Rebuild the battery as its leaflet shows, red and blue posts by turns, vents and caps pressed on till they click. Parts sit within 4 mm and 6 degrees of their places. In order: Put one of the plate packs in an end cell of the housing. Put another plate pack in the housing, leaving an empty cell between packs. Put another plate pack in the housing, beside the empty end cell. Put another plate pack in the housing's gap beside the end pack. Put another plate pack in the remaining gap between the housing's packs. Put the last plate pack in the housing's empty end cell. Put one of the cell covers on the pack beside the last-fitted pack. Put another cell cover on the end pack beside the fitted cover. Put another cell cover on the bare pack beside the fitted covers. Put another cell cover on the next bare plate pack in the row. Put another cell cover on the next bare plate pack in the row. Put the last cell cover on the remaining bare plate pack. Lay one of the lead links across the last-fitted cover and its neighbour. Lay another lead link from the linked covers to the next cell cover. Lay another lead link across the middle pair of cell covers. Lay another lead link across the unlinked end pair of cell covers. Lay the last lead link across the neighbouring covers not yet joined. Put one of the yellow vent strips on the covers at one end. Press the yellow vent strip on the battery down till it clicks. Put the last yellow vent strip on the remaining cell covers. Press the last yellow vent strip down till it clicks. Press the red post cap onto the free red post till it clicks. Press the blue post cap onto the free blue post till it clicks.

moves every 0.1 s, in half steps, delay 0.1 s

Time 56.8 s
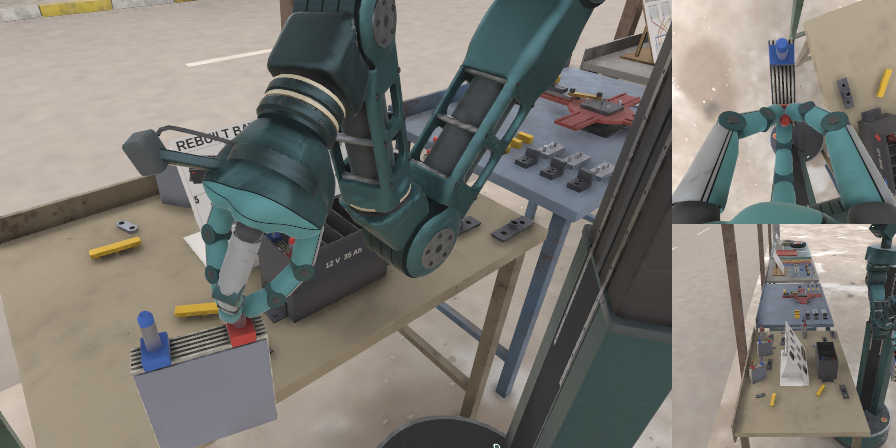C535 R478571326466593489517518597005t500491652i509505653m488507652e521581366

Ri460478456 B500500462
R503492505498502505500 B500500455
B500500447
B500500441
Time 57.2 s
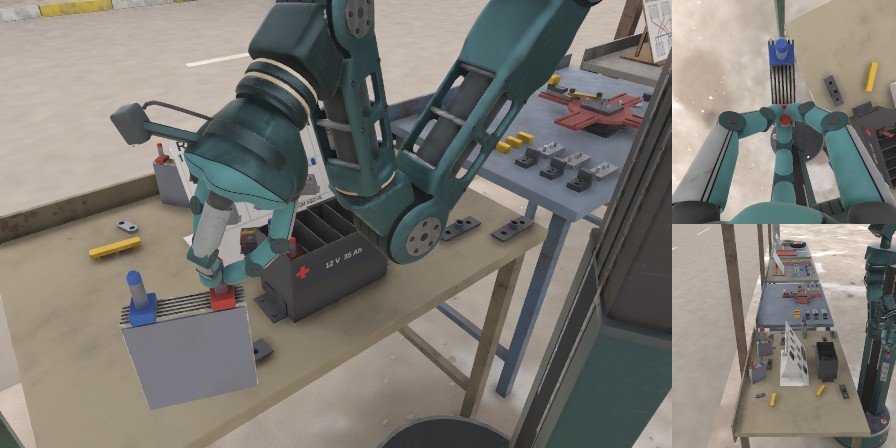C535 R471571338465593493528518594005t500491652i509505653m488507652e519581373

R504492502499500503500 B500500437
B500500432
B500500427
B500500423
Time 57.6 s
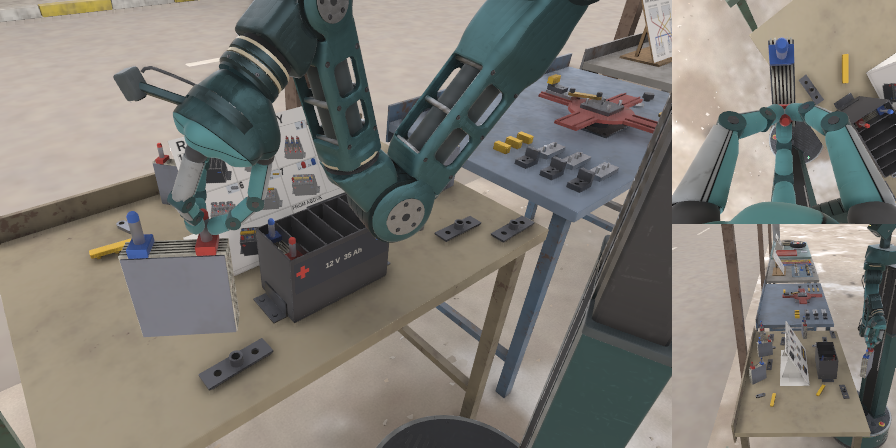C535 R463571360464593500545518587005t500491652i509505653m488507652e517581385

B500500420
Ri459478456m539478464 B500500418
R504490501 B500500417
B500500416
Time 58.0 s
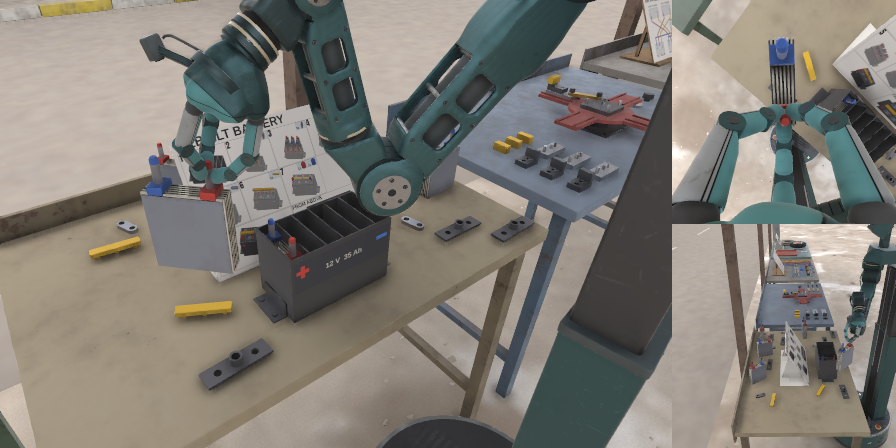C535 R459571388465593508565518574005t500491652i509505653m488507652e517581400

R504492500 B500500415
Ri459478456m539478464 B500500416
Ri459478455m539478464 B500500418
Ri459478455m539478464 B500500420
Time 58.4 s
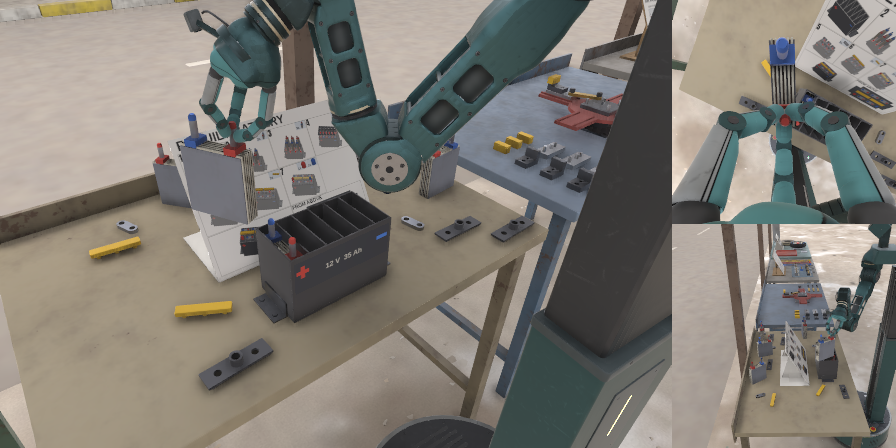C535 R462571419468593517581518556005t500491652i509505653m488507652e521581415

Ri459478455m539478464 B500500423
Ri459478455m539478464 B500500427
Ri459478455 B500500432
Ri459478455 B500500437
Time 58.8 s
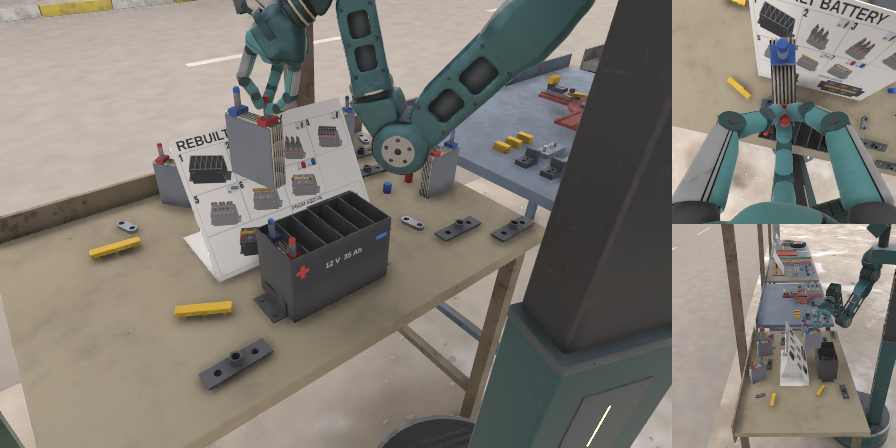C535 R471571445473593524592518535005t500491652i509505653m488507652e528581429

Ri459478455 B500500443
Ri459478455 B500500449
R502492496i459478455 B500500455
Ri459478455 B500500462
